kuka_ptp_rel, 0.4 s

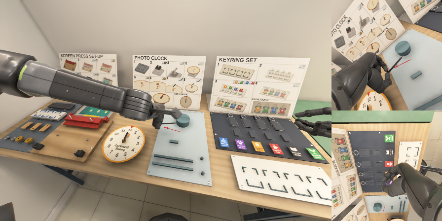R joints 96 79 -62 100 -76 92 -26, 497 -379 973, 55 67 -50, -32 -38 -87, 10, tips 15 35 124, 23 59 125, 6 59 125, -10 41 66, -22 39 60. L joints 138 35 -125 125 66 -58 93, 483 104 885, 3 -1 -100, -99 10 -3, 0, tips 18 -35 106, 19 -54 108, 6 -45 62, -10 -43 56, -22 -42 51. Torso joints 170. Base. Head 10 32. Camera 173 14 1256, 72 15 -67, 17 -99 -3

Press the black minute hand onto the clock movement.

R: PTP_REL {A1 -0.13, A2 -0.03, A3 -0.09, A4 -0.02, A5 -0.06, A6 -0.13, A7 -0.03}
R: GRIP(9.2)
L: PTP_REL {A1 2.44, A2 -0.99, A3 -1.83, A4 4.79, A5 8.31, A6 -18.99, A7 28.74}
